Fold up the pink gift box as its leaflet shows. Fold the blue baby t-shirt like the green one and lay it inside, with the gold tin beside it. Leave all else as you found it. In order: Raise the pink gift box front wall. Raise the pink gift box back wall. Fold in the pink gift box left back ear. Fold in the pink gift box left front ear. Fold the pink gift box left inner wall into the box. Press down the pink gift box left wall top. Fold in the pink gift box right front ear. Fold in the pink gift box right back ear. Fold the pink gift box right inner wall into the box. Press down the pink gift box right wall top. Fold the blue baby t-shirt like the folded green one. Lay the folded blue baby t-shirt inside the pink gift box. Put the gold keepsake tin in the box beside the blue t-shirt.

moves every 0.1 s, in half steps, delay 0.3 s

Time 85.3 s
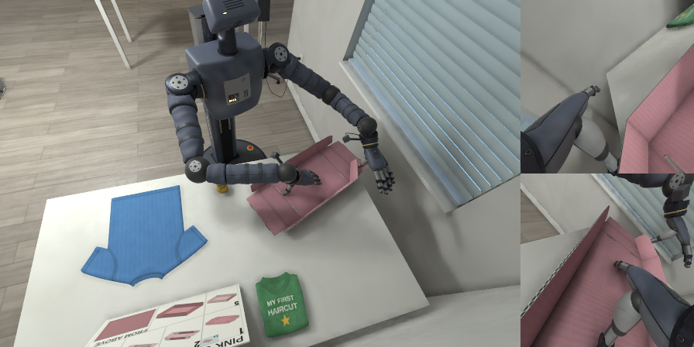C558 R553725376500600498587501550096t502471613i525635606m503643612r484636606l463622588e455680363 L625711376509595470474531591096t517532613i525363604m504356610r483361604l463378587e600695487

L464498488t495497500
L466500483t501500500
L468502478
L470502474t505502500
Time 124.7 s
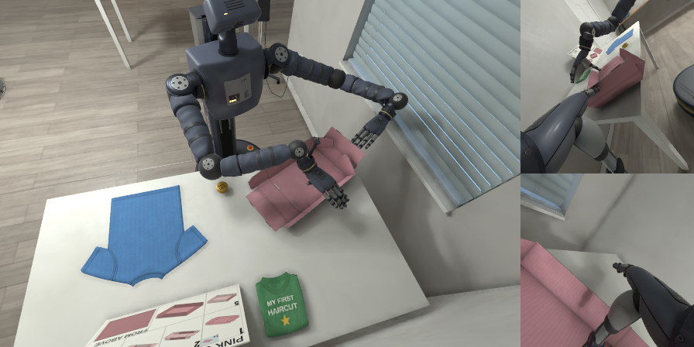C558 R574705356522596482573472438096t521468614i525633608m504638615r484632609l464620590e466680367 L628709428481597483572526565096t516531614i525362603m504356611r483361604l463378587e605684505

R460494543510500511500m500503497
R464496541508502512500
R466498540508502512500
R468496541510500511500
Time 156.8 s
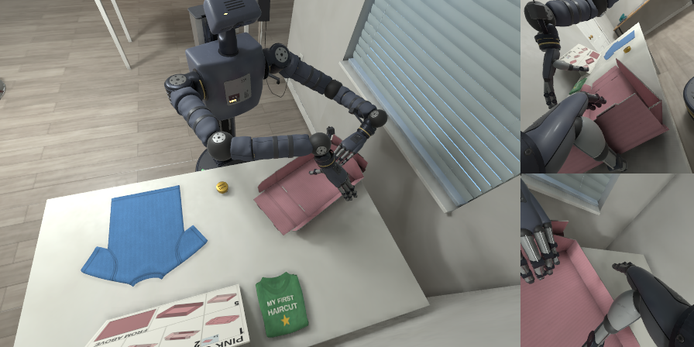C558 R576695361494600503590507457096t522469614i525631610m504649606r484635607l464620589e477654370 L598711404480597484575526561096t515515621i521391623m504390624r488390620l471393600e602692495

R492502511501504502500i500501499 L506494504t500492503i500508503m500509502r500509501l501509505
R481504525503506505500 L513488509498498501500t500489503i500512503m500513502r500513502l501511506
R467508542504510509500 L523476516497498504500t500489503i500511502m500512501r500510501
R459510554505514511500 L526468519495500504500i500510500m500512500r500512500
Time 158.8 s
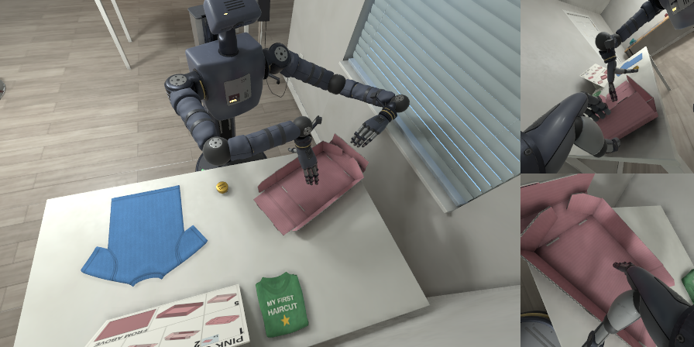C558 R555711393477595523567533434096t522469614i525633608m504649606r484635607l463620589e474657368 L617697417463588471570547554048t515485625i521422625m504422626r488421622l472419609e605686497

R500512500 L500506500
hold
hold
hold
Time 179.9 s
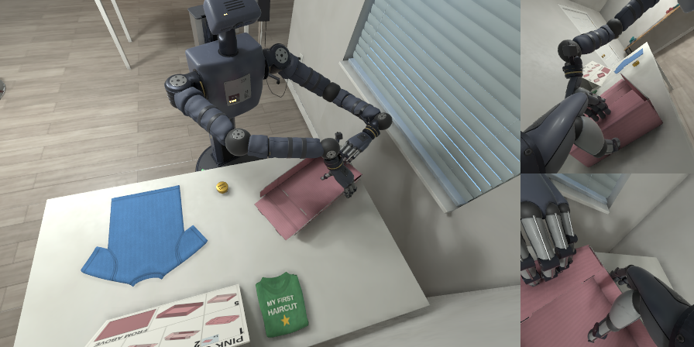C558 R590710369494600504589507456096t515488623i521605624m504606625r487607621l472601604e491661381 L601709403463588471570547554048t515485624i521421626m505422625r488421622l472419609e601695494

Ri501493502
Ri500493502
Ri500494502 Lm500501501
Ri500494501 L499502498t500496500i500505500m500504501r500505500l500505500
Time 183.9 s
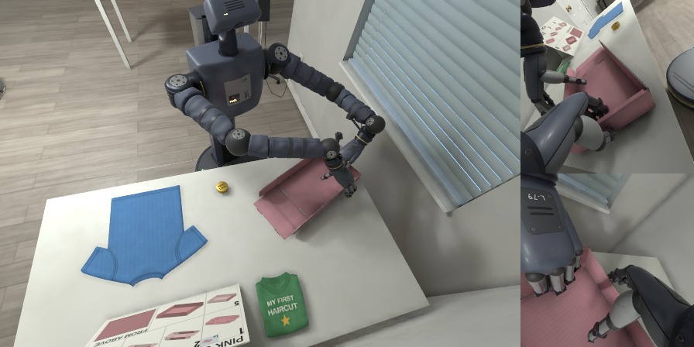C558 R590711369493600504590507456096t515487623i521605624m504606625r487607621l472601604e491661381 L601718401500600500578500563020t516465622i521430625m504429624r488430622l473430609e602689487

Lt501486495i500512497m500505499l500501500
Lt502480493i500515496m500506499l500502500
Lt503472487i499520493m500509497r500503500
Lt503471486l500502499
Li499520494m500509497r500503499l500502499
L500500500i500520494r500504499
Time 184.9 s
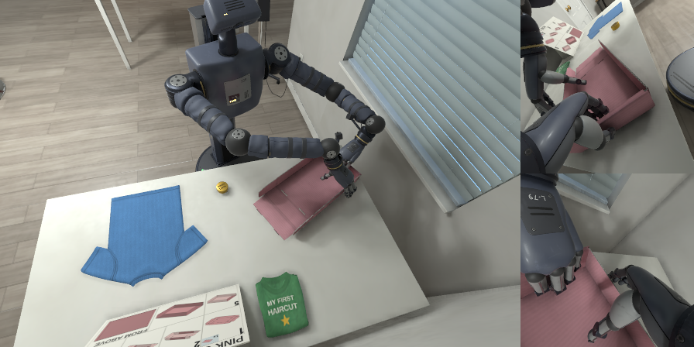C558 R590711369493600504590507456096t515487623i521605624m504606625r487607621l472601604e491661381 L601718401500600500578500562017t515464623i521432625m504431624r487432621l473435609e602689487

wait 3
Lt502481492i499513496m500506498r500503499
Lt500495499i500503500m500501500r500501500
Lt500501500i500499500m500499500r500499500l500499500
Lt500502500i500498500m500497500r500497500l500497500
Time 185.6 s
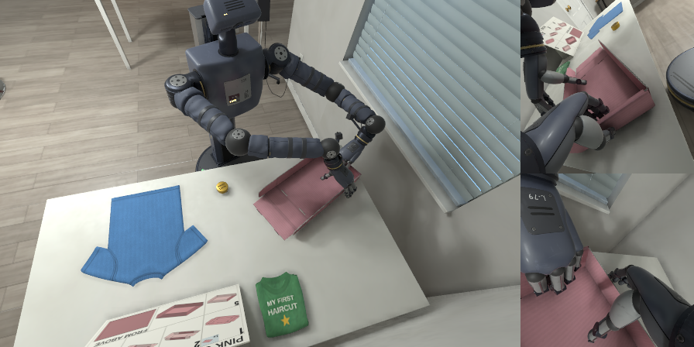C558 R590711369493600504590507456096t515487623i521605624m504606625r487607621l472601604e491661381 L601718401500600500578500562017t515464623i521432625m504431624r487432621l473435609e602689487

Lt500502500i500498500r500497500
hold
L500502500l500499500
L500506500
L500510500t500500499
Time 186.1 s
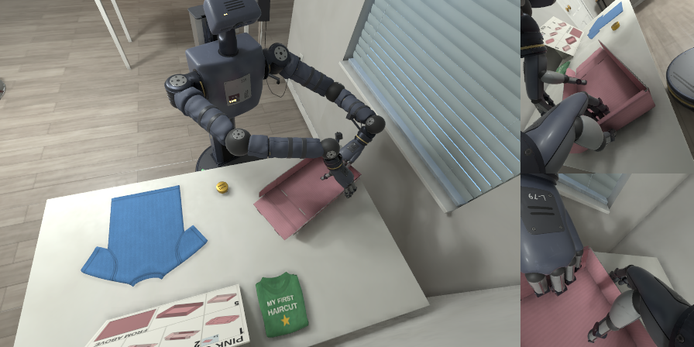C558 R590711369493600504590507456096t515487623i521606624m504606625r487607621l472601604e491661381 L601718401500600500578500563024t515467623i521428626m504428624r487429621l473432609e602689487

L499514498i500500499
L497514499
L498512501t501499500
L500510500t500503501i500501500m500499501r500503500l499499501
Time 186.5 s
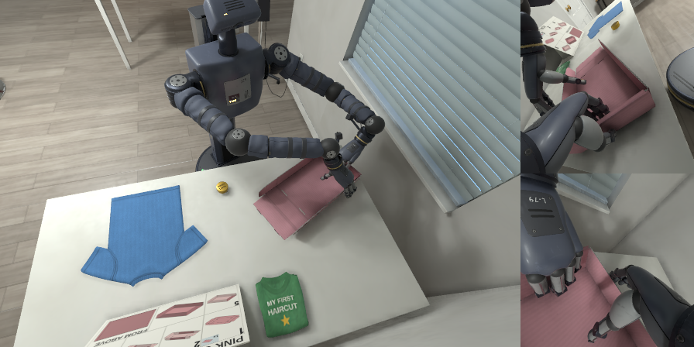C558 R590711369493600504590507456096t515487623i521606624m504606625r487607621l472601604e491661381 L601718401500600500578500563025t515468623i521428626m504428624r487429621l473431609e602689487

L500508500t501496499i500505499m500501500
Lt501488497i500508499m500503500r500501500
Lt501486496i500508499m500504499r500502500
Ri500498500 Lt501488497
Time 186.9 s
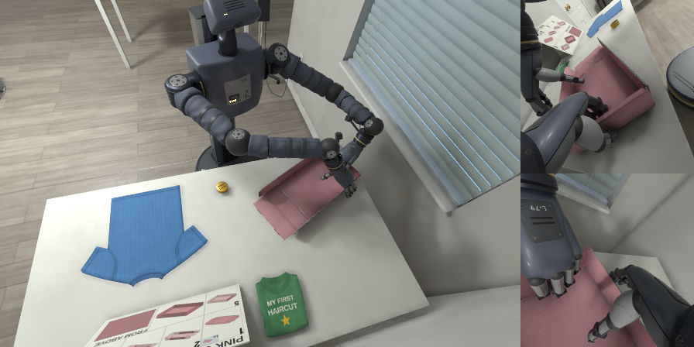C558 R590711369493600504590507456096t515487623i521606624m504606625r487607621l472601604e491661381 L600720401500600500578500563027t515470623i521428625m504427625r487430621l473431609e602690487

Lt502484495i499510498m501505499r501503499
Ri500497501 L500502500t503472488i499517495m501508497r501505499
Ri500500501 Lt504468484i499519494m501509497r501506499
Ri500501500 Lt504467484i500520494m500510497r500505499l500502500
Lr500506499
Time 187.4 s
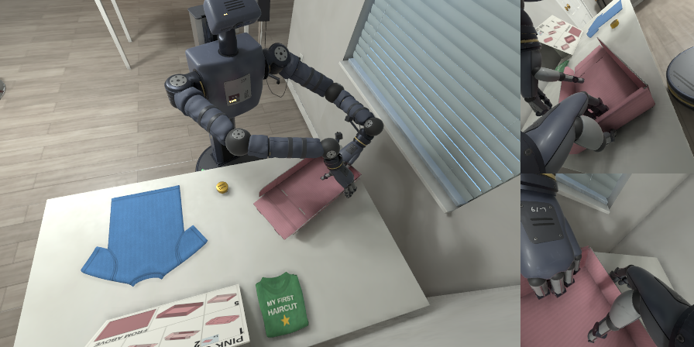C558 R590711369493600504590507456096t515487623i521604624m504606625r487607621l472602604e491661381 L600721401500600500578500563022t515467623i521430625m504429625r488431621l472430609e602690487

L500502500
Li499519494
Lt504469485i499520494m500509498r500505499l500502500
L500500500
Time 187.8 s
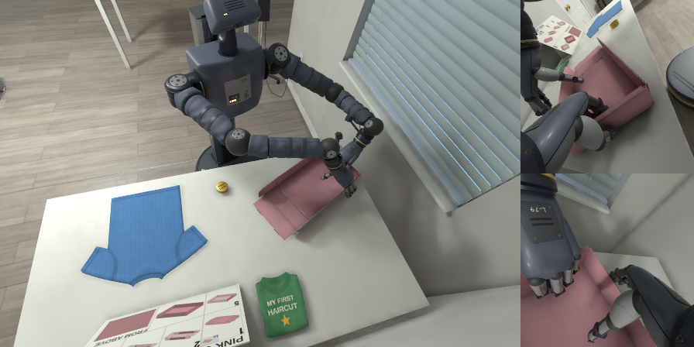C558 R590711369494600504590507456096t515487623i521605624m504606625r487607621l472602604e491661381 L601721401500600500578500562018t516464622i522432624m504432624r488433621l472432609e602690487

Lt503470485i499520494m500509497r500505499l500503500
L500500500
Ri500498500 Li498519493m500509497r500505499l500503500
Ri500497501 L501498502
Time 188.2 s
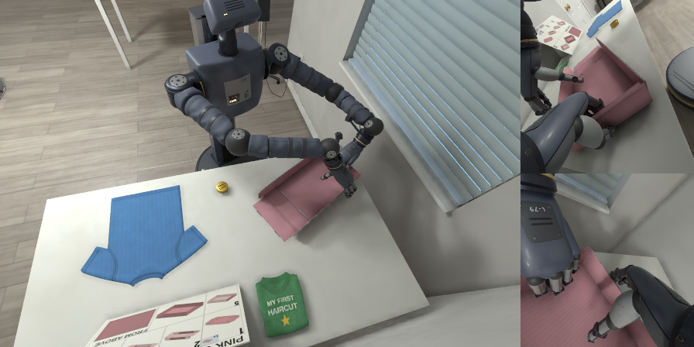C558 R590711369493600504590507456096t515487623i521605624m504606625r487607621l472602604e491661381 L601721401500600500578500562009t516459621i522436624m504435624r488436621l472434610e602690487

Ri500496501 Lt503476487i499519493r501505499
Ri500495501
Ri500494502 L502500499t503474486m501508497r501505499l500501500
Ri500494502
Ri500494502
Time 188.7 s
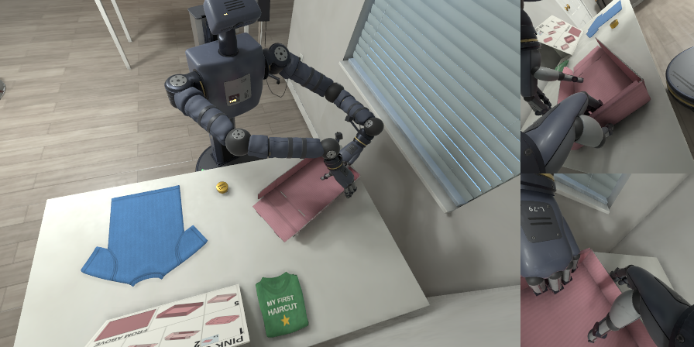C558 R590711369494600504590507456096t515487623i521604624m504606625r487607621l472602604e491661381 L601721402500600500578500562004t516456621i520438624m503438624r487438621l472437609e602690487

Lt503473486i498519493r500506498l501503499
Ri501495501
hold
hold
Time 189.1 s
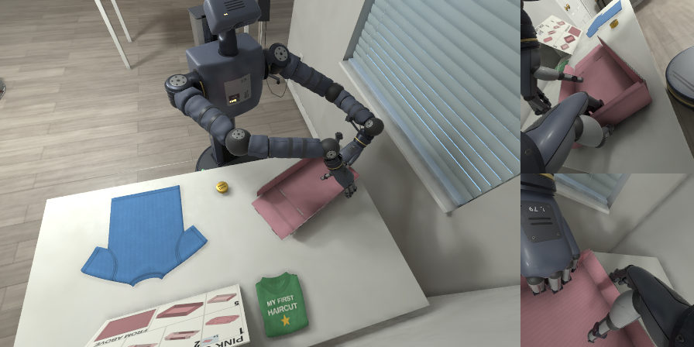C558 R590711369494600504590507456096t515487623i521600626m504606625r487607621l472602604e491661381 L601721402500600500578500562004t516457621i522439624m504438624r488438621l472437610e602690487

Ri500496501
L500502500
L500504500
Ri500497501 L500506500
L500508500
L500510500
L502512499
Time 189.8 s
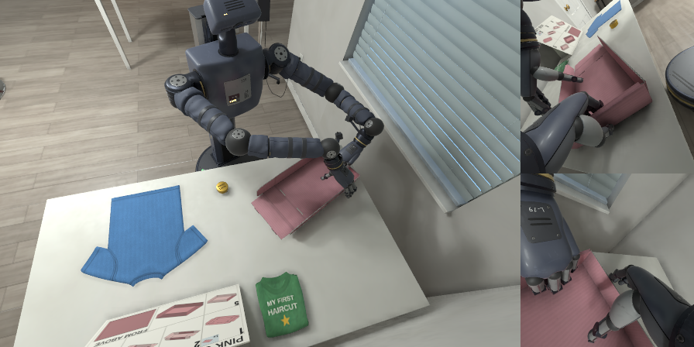C558 R590710369494600504590507456096t515487623i521597626m504606625r487607621l472602604e491661381 L601721402500600500578500562004t515457622i521439625m504438624r487438621l472438609e602690487

Ri500497500
Ri500498500 L500514500502498499500
L500516500
Ri500498501 L502518499
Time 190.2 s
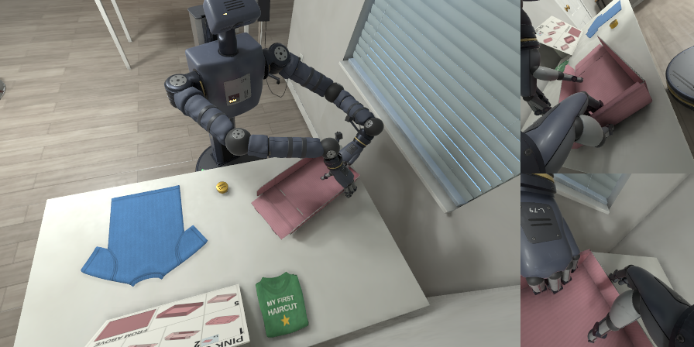C558 R590710369494600503590507456096t515487623i521598626m504606625r487607621l472602603e491661381 L601721402500600500578500562003t515457622i521439625m504438624r487438621l472438609e602691487

Ri500499500
Ri500498500
hold
R502502499i501497501
Ri501495502
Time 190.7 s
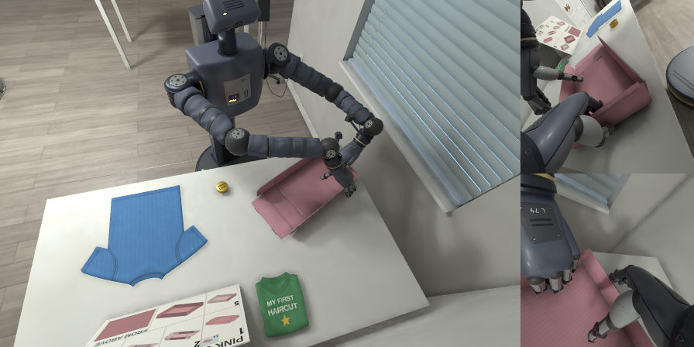C558 R590710370494600503590507456096t515487623i520599626m504606625r487607621l472602603e491661381 L601721402500600500578500562003t515457622i521439625m504438624r487438621l472438609e602691487

hold
Ri500496501l500502499 L500522500502498499500
Ri500497500 L500528500503498496500
Ri500499500 L500534500506498495500t505470483i499517493r500504499
Ri500500499 L502536499508498494500
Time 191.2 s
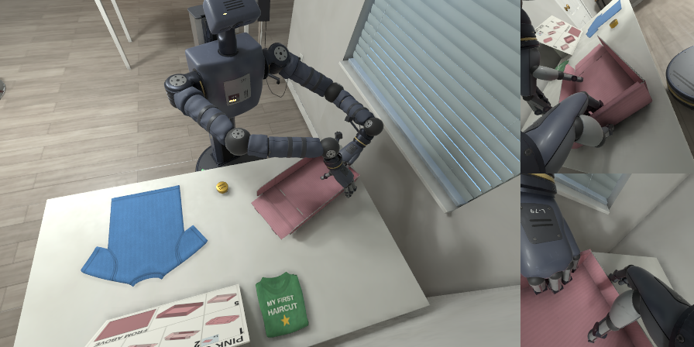C558 R590710370494600503590507456096t515487623i521598627m504606625r487607621l472603603e491661381 L601721402500600500578500562003t515457622i521439625m504438624r487438621l472438609e602691487

L502538499508500494500
Ri500499500 L502540499508500494500
L502542499508498494500
Ri500498501 L502542499510498493500
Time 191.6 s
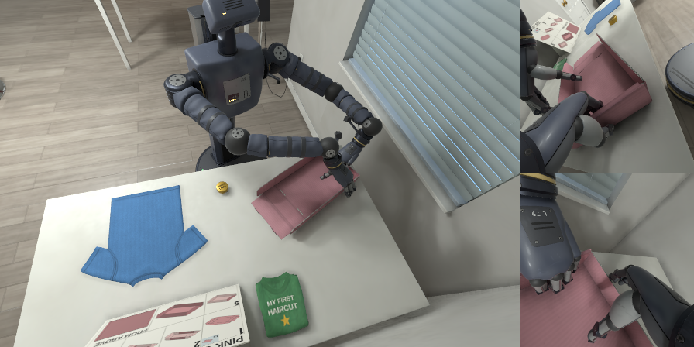C558 R589710370494600503590507456096t515487623i521598626m504606625r487607621l472604602e491661381 L601721402503600501578497563003t515457622i520440624m504439624r487438621l472438609e602690487

Ri500497501 L502544499510500493500
Ri500496501 L502544499510500493500
Ri500495501
hold
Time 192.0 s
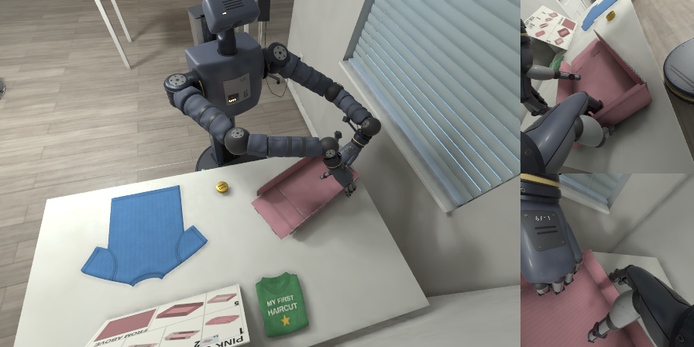C558 R589710370494600503590507456096t515487623i521599626m504606625r487607621l472604602e491661381 L600721401507600504578492563004t515458622i520440624m504439623r487439621l472439609e602690486

L503542501
Ri501495501
hold
Ri501495501
Ri500496501
hold
Ri500495501
L504536500t504475488i500512496m500505499
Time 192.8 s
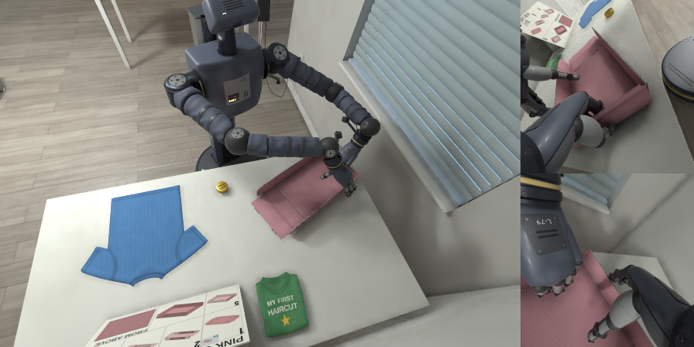C558 R589710370494600503590507456096t515487623i521597626m504606625r487607621l472604602e491661381 L600721401509599505577490562004t515459622i520441623m504439623r487439621l473440609e602690485

Ri500496501 L504526500t503479490i500510497m500503499r501502500
Ri500496501 L503520501t502482493i500509498m500503500
L503518501t502485494i500508498m500502500
Ri500497500 L503516501t502486494i500507498l500499500
Ri500498500 L503514501t501487495i500506498m500502499
L503512501
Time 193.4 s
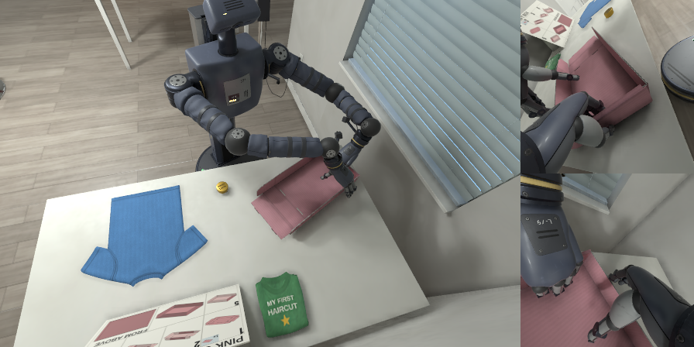C558 R590710370494600503590507456096t515487623i521596627m504606625r487607621l472604602e491661381 L600721401509599506577489562004t516459622i521440624m504439624r488439621l473440609e602689485

Ri500497501 Lt501488495r500502500
Li499506498
Lt501489496m500502500
Ri500499500 L503510501
Ri501500500
Lr500503499
hold
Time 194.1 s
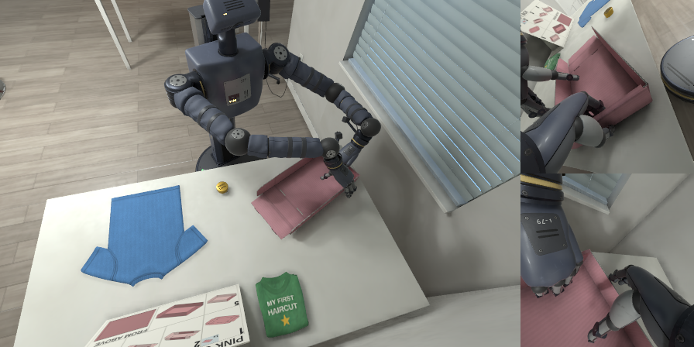C558 R590710370494600503590507456096t515487623i521596627m504606625r487607621l472604602e491661381 L601721401510599507577488562005t516459622i521439624m504438624r488439622l473439609e602689485

Ri500501500
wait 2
R504502498
R505500496i500500499
R506496493
R505488491i500501499
R501474493i500506499
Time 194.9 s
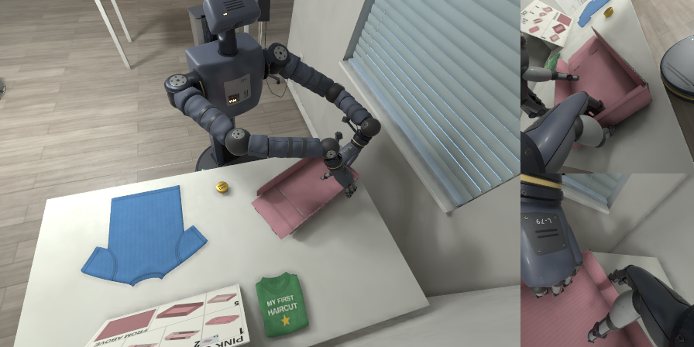C558 R590710369494600504590507456096t515487623i521598626m504606625r487607621l472604602e491661381 L601721401510599507577488562005t516459622i521439624m504438624r488439622l473439609e602689485

R497462493i500507499
R493460494i500506499
R493466494
R496482497
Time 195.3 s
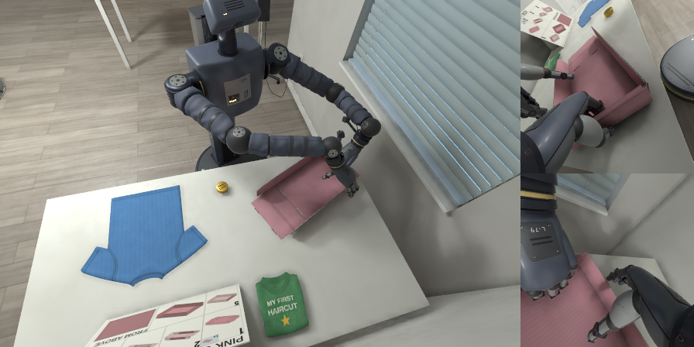C558 R590706368494600504590507456096t515487623i521602625m504606625r487607621l472604602e491659382 L601721401510599507577488562005t516459622i521439624m504438624r488439622l473439609e602689485

R499494498
hold
hold
hold
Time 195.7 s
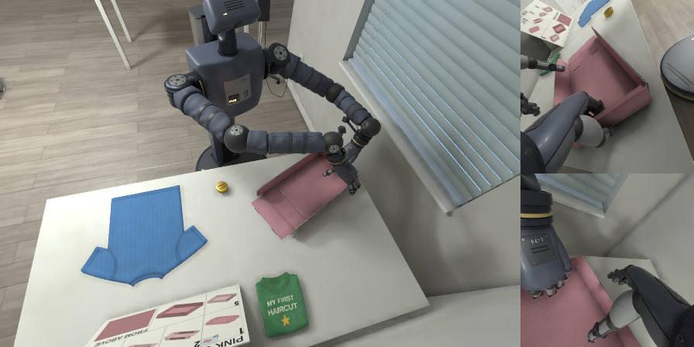C558 R589700367494600504590507456096t515487623i521606624m504606625r487607621l472604602e490656380 L601721401510599507577488562005t516459622i521439624m504438624r488439622l473439609e602689485

hold
hold
R504504498
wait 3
Rt501501500i500501500
Rt523515503i501509496m500505500r500501500
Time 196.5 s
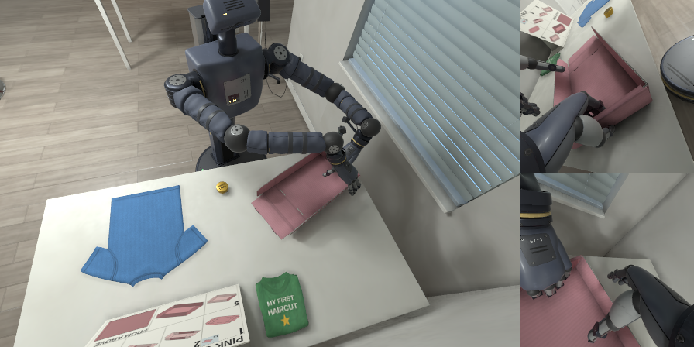C558 R589700367494600504590507456096t515487623i521606624m504606625r487607621l472604602e490656381 L601721401510599507577488562005t516459622i521439624m504438624r488439622l473439609e602689485

Rt552545494i502520490m500515497r499510497l498503498
Rt558574475i505535475m500530490r498519493l496505496
Rt531589456i505532475m500538481r496529483l492512490
Rt492577456i503519483m501526485r497522485l490517484
Rt478547471m501513490r498514489l491516484
Rt485517490i500499500m500506494r499508493l496505494
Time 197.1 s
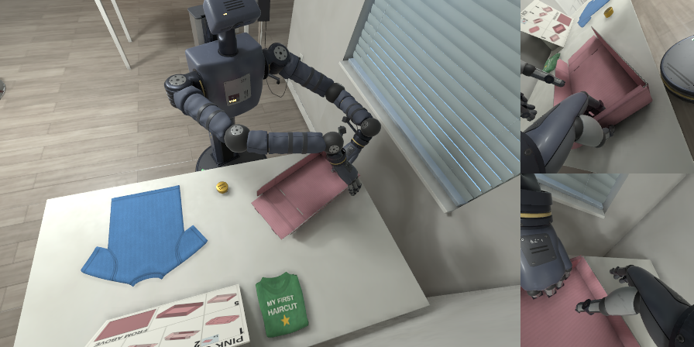C558 R589700367494600504590507456082t565526619i523624615m504622622r486616619l471605602e490656381 L601721401510599507577488562005t516459622i521439624m504438624r488439622l473439609e602689485

Rt495499503i495484515m499492507r499502499l498502497 Lm500503499r500502499
Rt496483511i490453528m499450520r500475514l501488509
Rt487469513i491424526m500406501r504422512l507452513
Rt474458506i496425512m502408461r507404474l514426489
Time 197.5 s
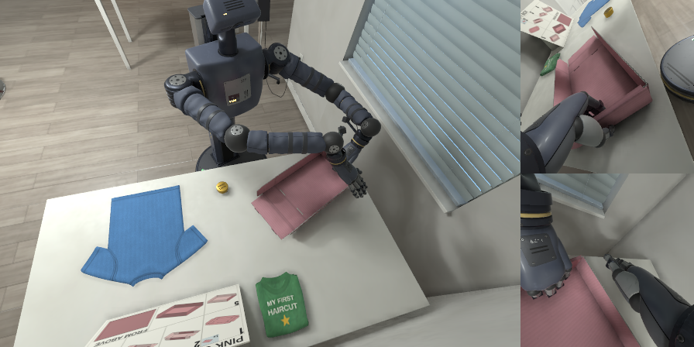C558 R589700367494600504590507456029t560602575i526642599m505650606r483640603l461620589e490656381 L601721401510599507577488562005t516459622i521439624m504438624r488439622l473439609e602689485

Rt468459495i500453500r506430448l514436462
Rt476471493l514471455
Rt488486495i500496499m501498492
Ri501496499m501500495r500500495l500500492
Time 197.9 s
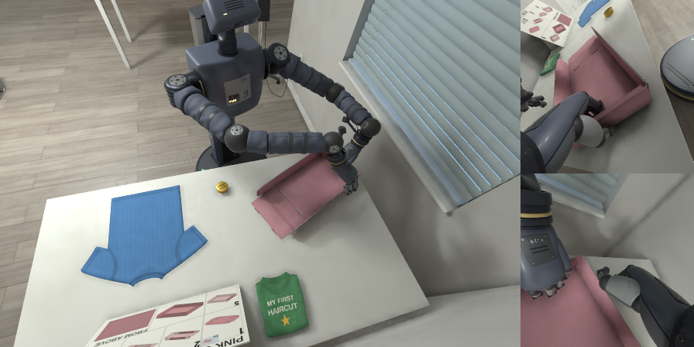C558 R589700367494600504590507456000t546574588i516570629m504559609r487566613l464568605e490656381 L601721401510599507577488562005t516459622i521439624m504439624r487439621l473439609e602689485

R498500501499500498500t498498499i500496499l500500498
R487498510498500496500t498498499m500500497l500500499
R471494522495502494500i500498499
R452492540492504488500e436490448
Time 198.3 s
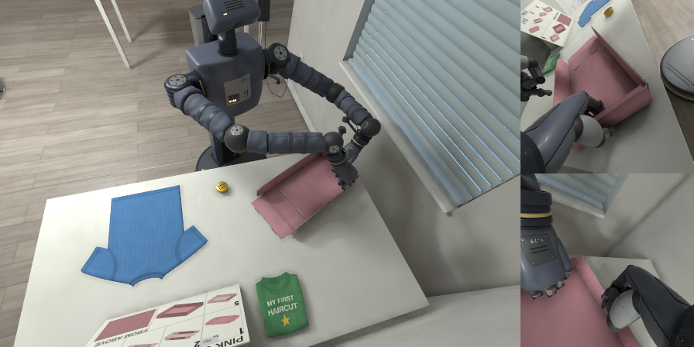C558 R589700367494600504590507456000t523546582i517551626m506543577r490540567l478539561e490656381 L601721401510599507577488562005t516459622i521439624m504439624r487439621l473439609e602689485

R441490554492504482500e426486446
R442490560492502482500i500499500
R452494562492502482500i500500501
R465496563492504482500i500499500
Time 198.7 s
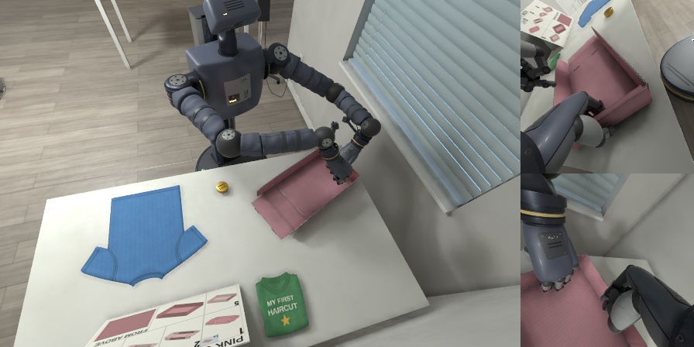C558 R583699372499600499589500455000t521544581i517548624m506543574r490540566l478539560e482655373 L601721401509599507577488562005t516459622i521439624m504439624r487439621l473439609e602689485

R475500565492504484500i500499500
R486502568493502485500i500501500
R491504570491502486500i500501500
R497504570491504486500
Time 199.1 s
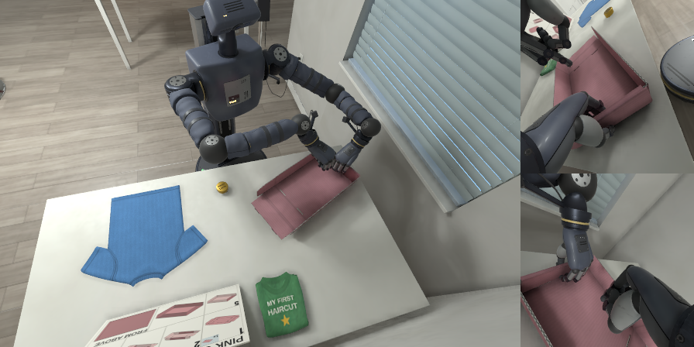C558 R573697385514599492587484453000t521544581i517547624m506543574r490540566l478539560e471654367 L601721401509599507577488562005t516459623i521440624m504439624r487439621l473439609e602690484

R504504565493504485500i500499500e534502522
R511504552494502487500i500498500
R519506542493500490500i500499500
R529508535i500501500
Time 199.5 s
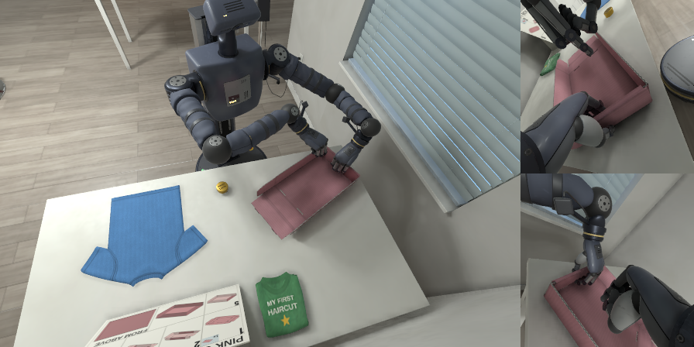C558 R571697398524596486584473453000t521544581i517548624m506543574r490540566l478539560e475656368 L601721401510599507577488562005t516459623i521440624m504439624r487439621l473439609e602690484

R539508531498500496500e538528529 Le497502504
R541510527e533538529
R537512522499500498500i500502501e531530530
R530514517499500498500i500502501e524516524
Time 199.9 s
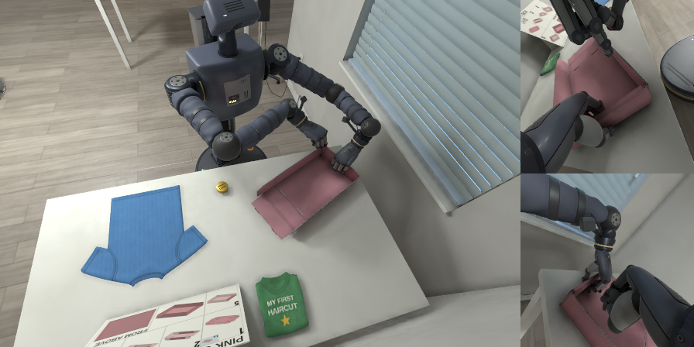C558 R575698410532593481580463453000t521544581i517547624m506543574r490540566l478539560e482658373 L601721401510599507577488562005t516459623i521440624m504439624r487439621l473439609e602690484

R525514511499500498500
R519516507499500498500
R512516503
R507514501
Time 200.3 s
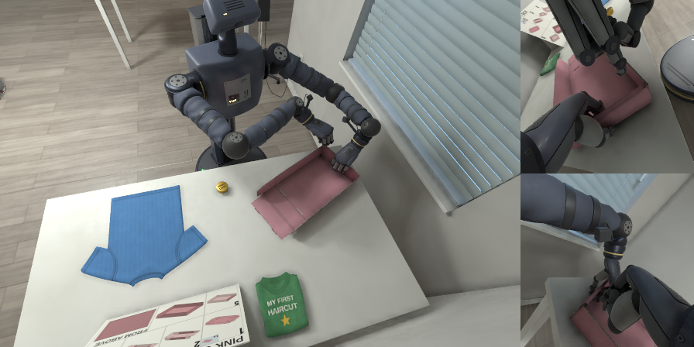C558 R583700415533592480580462453000t521544581i518547624m506543574r490540566l478539560e489663379 L601721401510599507577488562005t516459622i521439624m504439624r487439621l473439609e602689484

R504510500e503520505
R503506501
hold
hold
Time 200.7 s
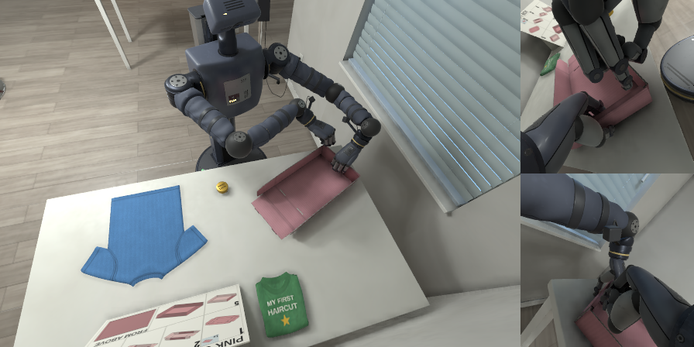C558 R586703416534592480579461454000t521544581i518548625m506543574r490540566l478539560e491665381 L601721401510599507577488562005t516459622i521440624m504439624r487439621l473439609e602689484

hold
R501508497
R501518497
R501524497
R502522499
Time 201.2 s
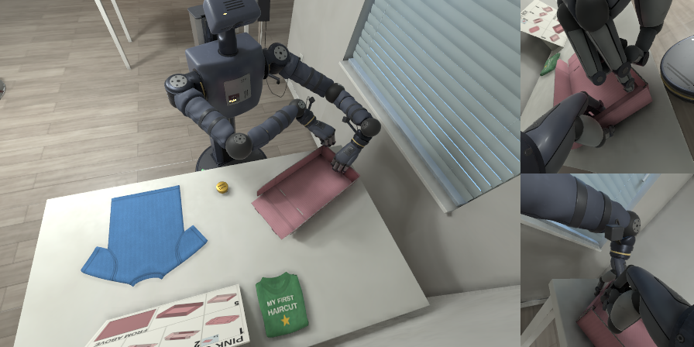C558 R586704416534592480579461454000t521544581i518548625m506543574r490540566l478539560e491668381 L601721401510599507577488562005t516459622i521439624m504439624r487439621l473439609e602689484

R500520500
R502524499i499500500 Lt501489496m501503498r500501500
R501526497
R503530496
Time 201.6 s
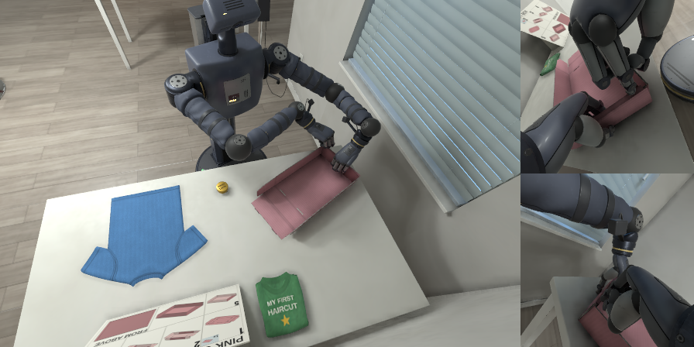C558 R586706416535592480579460454000t521544581i518548625m506543574r490540566l478539560e490670382 L601721401510599507577488562005t515459622i521439624m504439624r487439621l473439609e602689484

hold
R503532496
L503510501503500501500
Ri500498499
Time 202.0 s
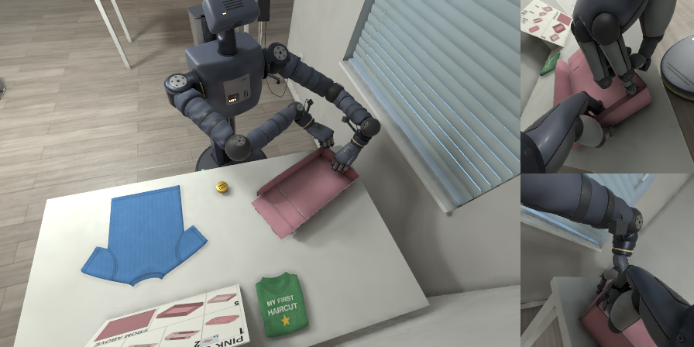C558 R586707416536591479579459454000t521544581i517549625m506543574r490540566l478539560e490670382 L601721401510599507577488562005t515459622i520439624m505438624r487438622l473439609e602689484

R504534494
Ri500497499
hold
hold
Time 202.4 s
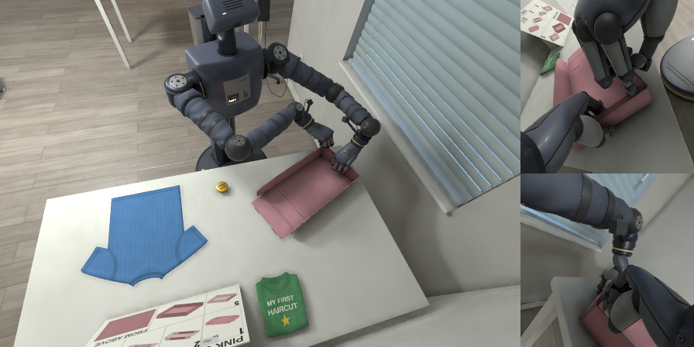C558 R586707416536591479578458454000t521544581i517550625m506543574r490540566l478539560e490671382 L600721401510599507577488562005t515459622i520439624m505439624r487438622l473439609e602689484

Ri500496499
hold
R505536496
R503536496i500498499
Ri500497499
hold
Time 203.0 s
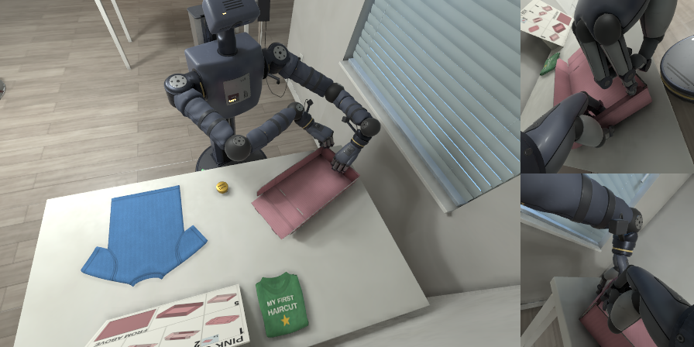C558 R586707416536591479578458454000t521544581i517548625m506543574r490540566l478539560e490671381 L600721401510599507577488562005t515459622i520439624m505438624r487438622l473439609e602689484

Lt503489496i500505499r501503499
hold
hold
R503528496
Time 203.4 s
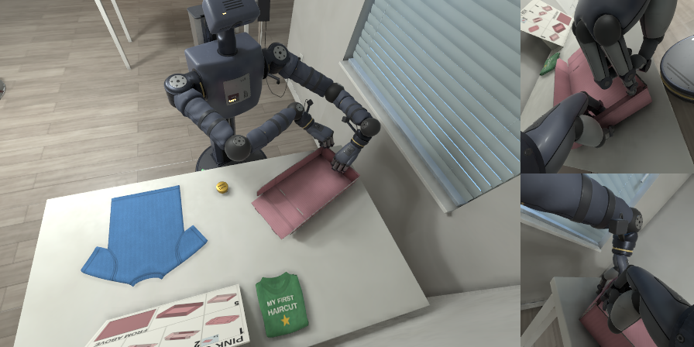C558 R586707416536591479578458454000t521544581i517548625m506543574r490540566l478539560e490671382 L600721401510599507577488562005t515459623i521439624m505438624r488439622l473439609e602689484

R503518496e499516503
R503500496i500498499
R501482497i500498499
R489464492501498502500
R468456484501494502500
R440464471501492502500
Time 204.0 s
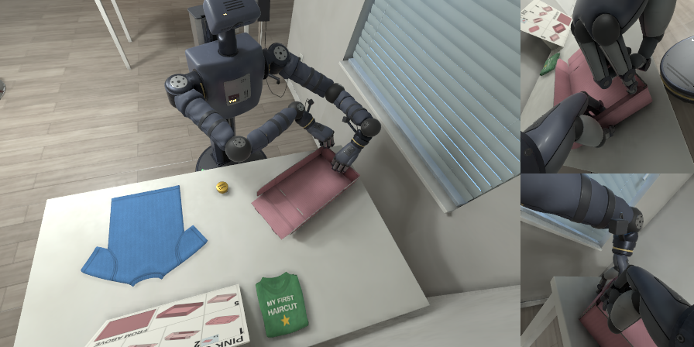C558 R586706416534592480579460454000t521544580i518546624m506543574r490540566l478539560e490672382 L601721401509599507577488562005t516459623i521440624m505439624r488439622l473439609e602689484

R415472460502490504500
R407484451502488504500
R407494448501486502500
R408502446501484502500
